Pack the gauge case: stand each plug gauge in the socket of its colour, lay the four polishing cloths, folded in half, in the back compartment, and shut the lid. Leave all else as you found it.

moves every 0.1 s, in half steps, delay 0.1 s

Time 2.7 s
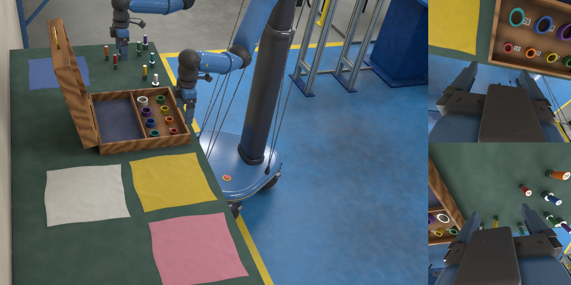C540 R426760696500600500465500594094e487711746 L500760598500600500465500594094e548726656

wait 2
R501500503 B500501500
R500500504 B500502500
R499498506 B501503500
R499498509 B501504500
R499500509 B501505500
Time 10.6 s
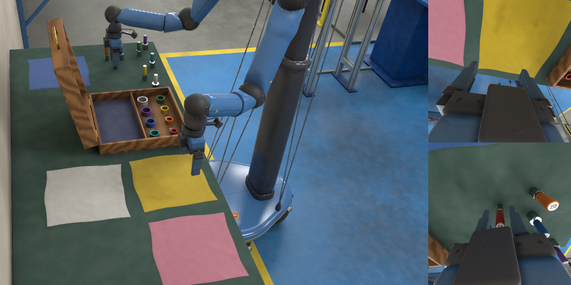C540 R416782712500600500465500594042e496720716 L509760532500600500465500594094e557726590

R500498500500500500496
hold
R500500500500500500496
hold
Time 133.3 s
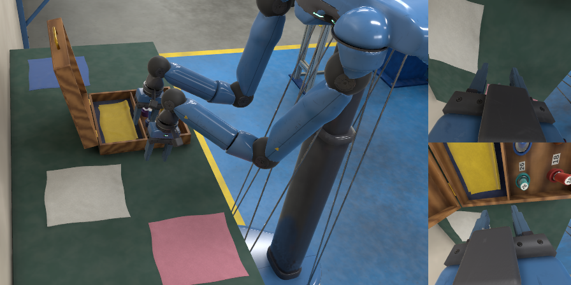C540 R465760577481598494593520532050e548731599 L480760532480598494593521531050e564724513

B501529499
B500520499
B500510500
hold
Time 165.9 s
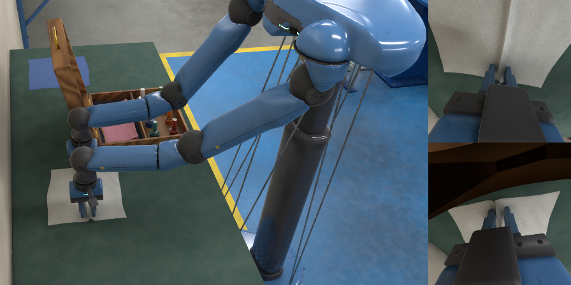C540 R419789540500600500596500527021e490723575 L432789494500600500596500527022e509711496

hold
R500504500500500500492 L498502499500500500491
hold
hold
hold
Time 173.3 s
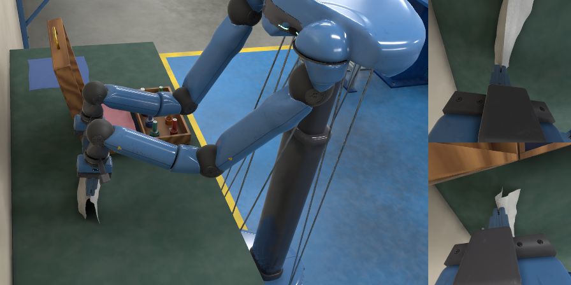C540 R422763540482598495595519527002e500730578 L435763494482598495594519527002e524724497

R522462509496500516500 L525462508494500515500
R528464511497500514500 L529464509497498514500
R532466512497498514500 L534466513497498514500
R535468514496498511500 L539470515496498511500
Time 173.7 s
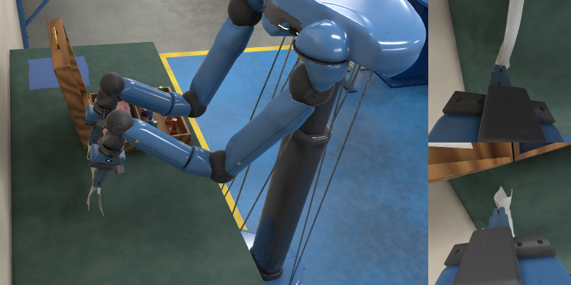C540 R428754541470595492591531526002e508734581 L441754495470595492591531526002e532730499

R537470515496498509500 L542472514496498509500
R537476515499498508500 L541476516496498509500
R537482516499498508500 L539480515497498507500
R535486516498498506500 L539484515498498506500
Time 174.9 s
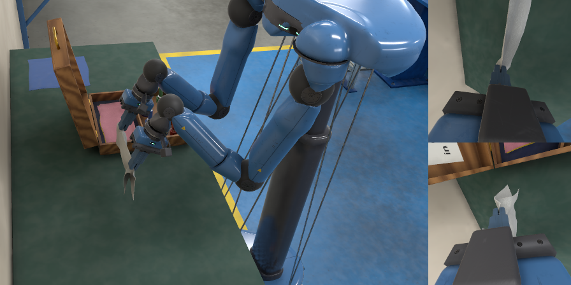C540 R451744550457589485585545528002e529741591 L466744505457589486584545528002e554739502

hold
L500500500
hold
hold
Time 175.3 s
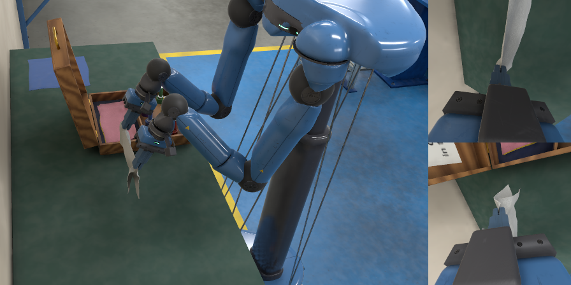C540 R452743551458589485585545528002e530742592 L468744506457589486584545528002e555740502

hold
hold
hold
hold
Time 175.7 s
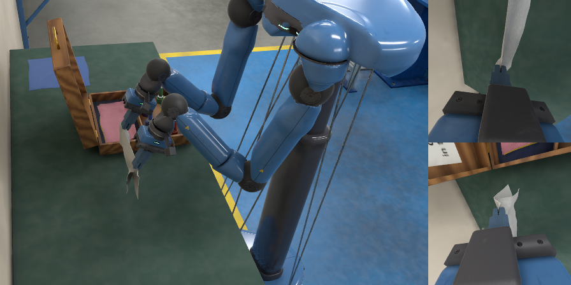C540 R452743551458589485585545528002e530742592 L468744506457589486584545528002e555740502

R500500500
hold
hold
hold
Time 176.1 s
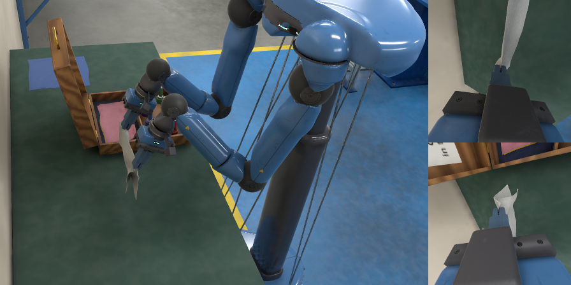C540 R452744551458589485585545528002e530742592 L467744506457589486584545528002e555740502

hold
hold
hold
hold
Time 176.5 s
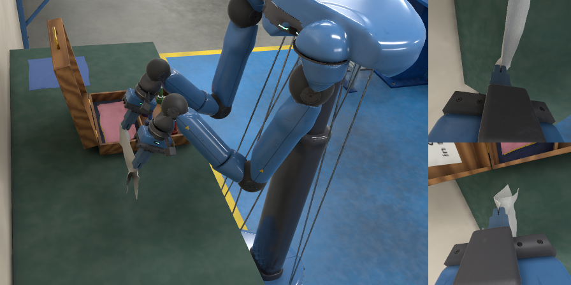C540 R452744551458589485585545528002e530742592 L468744506457589486584545528002e555740502

hold
B500499500
B500495500
R500500500499500502500 B500487500
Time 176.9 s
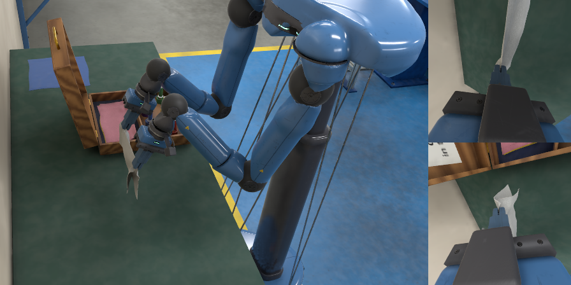C540 R452744551458589486585545528002e530742592 L467744506457589486584545528002e555740502

B500478500
R499500508 B500470500
B500463501
B500458501
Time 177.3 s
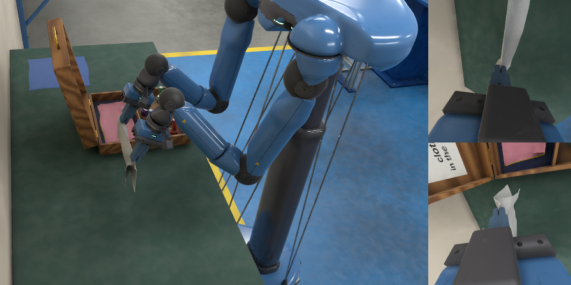C540 R449743561457589485584546528002e527742601 L464744515457589486584545529002e552740510

B500453500
B499449500
B499446501
B500444501
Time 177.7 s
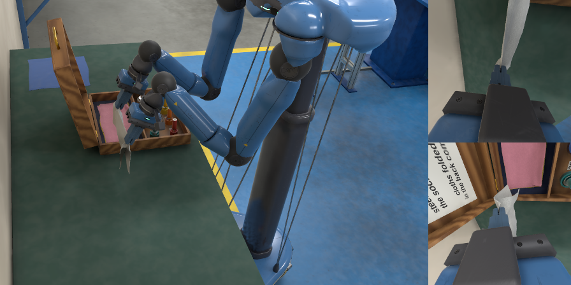C540 R441744581457589485584545528002e520742620 L457744536457589486584545529002e545740530

B500443501
B500444500
B500445500
B500448501
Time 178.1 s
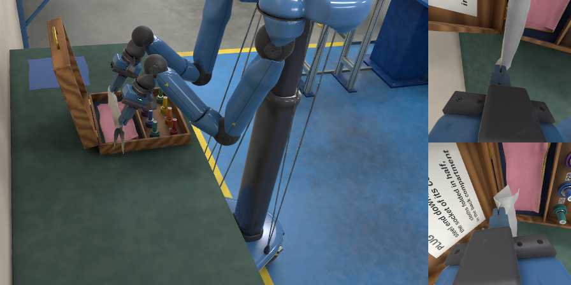C540 R432744605457589485584545528002e511742643 L448744560457589485584545529002e537740553

B499452501
B499458500
B500463500
R501498496502500501500 B500470501
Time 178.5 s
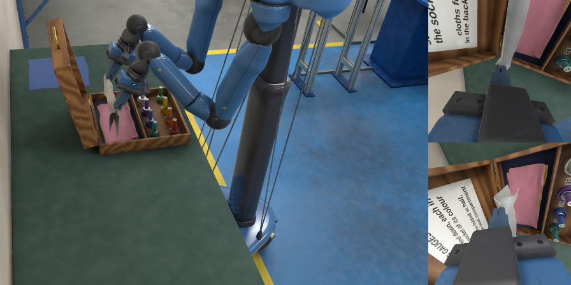C540 R425744624457589485584546528002e504742664 L441744579457589485584545529002e529739574

B500477501
B500485500
B500493500
hold
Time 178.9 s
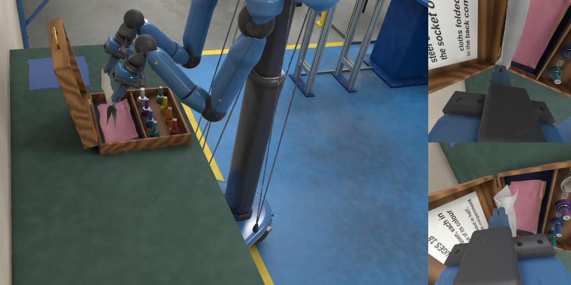C540 R422744633457589485584545529002e500742674 L437744588457589485584545529002e526739584

hold
hold
hold
hold
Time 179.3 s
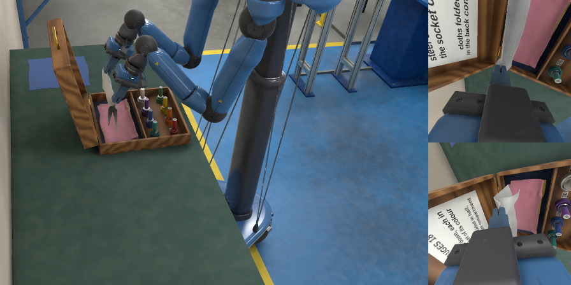C540 R422743632457589486584545529002e500742674 L438744586457589485584545529002e526740584

hold
hold
hold
hold
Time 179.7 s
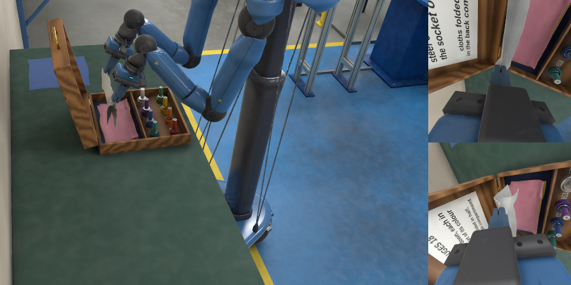C540 R422744632457589485584545529002e500742674 L438744587457589485584545529002e526740584

hold
hold
R493500497 L493500497
R484502491 L484502491
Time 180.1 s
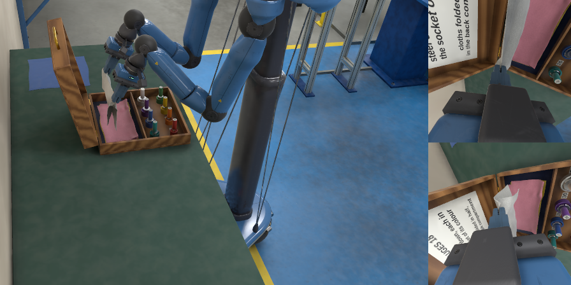C540 R422743632457589485584545529002e500742674 L438744587457589485584545529002e526740584

R481504488 L480504486
R481506488 L480506486
R481510488 L479508487
R480512490 L481510488
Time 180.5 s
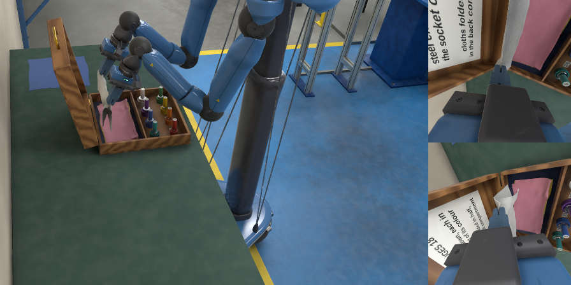C540 R418745630457589486584545529002e497741672 L433745584457589485584545529002e523739584

R482512491 L482514491
R484514491 L483516493
R485522494 L485522494500502500500
R487528495501500498500 L487526495501502498500
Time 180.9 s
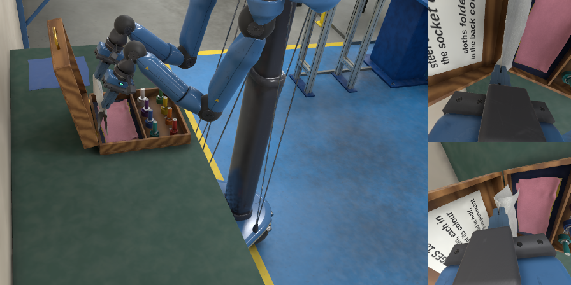C540 R414748628457589485584545529002e495741671 L429748582457589485584545529002e521738583

R494530498501500496500 L495528496
R504528501501500496500 L502528501501500498500
R515528506 L515530506501500496500
R522526509501500496500 L522526509501500496500
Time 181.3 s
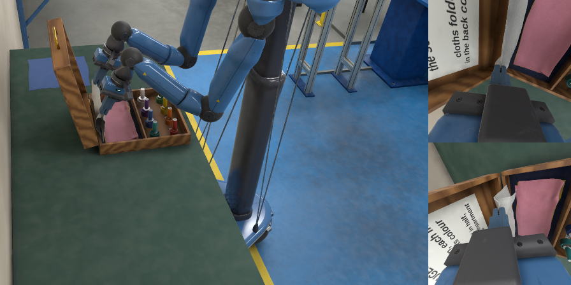C540 R413755627459590486585543529002e496741672 L428755582459590486585543529002e523739583

R526524510501500496500 L526524510501500496500
R526526510502500494500 L526526510502500494500
R524526510502500494500 L525526508502500494500
R522526509502500494500 L523526507500500494500
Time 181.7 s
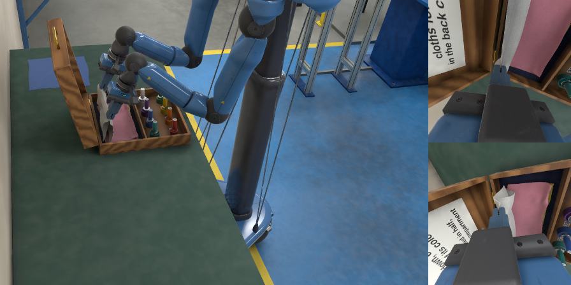C540 R419761629463592488587539530002e501742675 L434761584462592488587540529002e528740582

R522526509502500494500 L522526509500500494500
R524526510502500494500 L524526510502500494500
R524524510502500494500 L524524510502500494500
R524524510502500494500 L522522509502498494500
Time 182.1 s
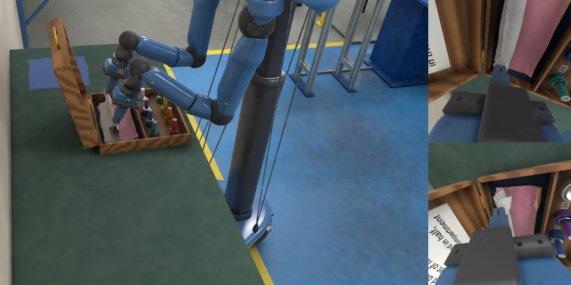C540 R424767631467594489589535530002e505742677 L439767586466594489589535530002e532741582

R523524507502500494500 L523524507502498494500
R523522507502500494500 L523524507502500494500
R522522509502500494500 L522522509502500494500
R520520508500500494500 L522520509503500493500
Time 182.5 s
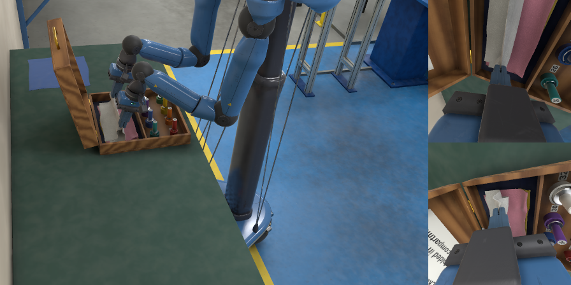C540 R429772633471595490590531531002e509742680 L444772588470595490590531531002e536742582

R520520508502500494500 L520520508503500493500
R520518508502500494500 L519518507502500494500
R519516507502500494500 L519516507502500494500
R519514507502500494500 L519516507502500494500
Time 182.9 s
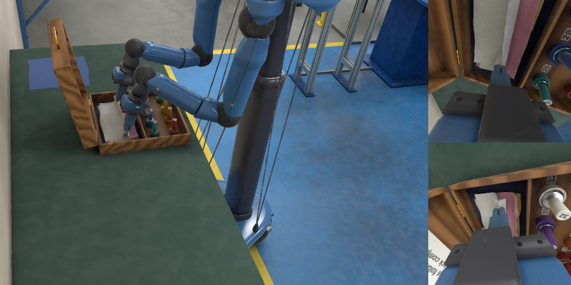C540 R433776635475596491591527531002e512742682 L449776589475596492591526531002e539742581

R517514507502500494500 L517516507502500494500
R515514506502500494500 L517512507502500494500
R515512506502500494500 L515510506
R513508505 L512508503501500496500
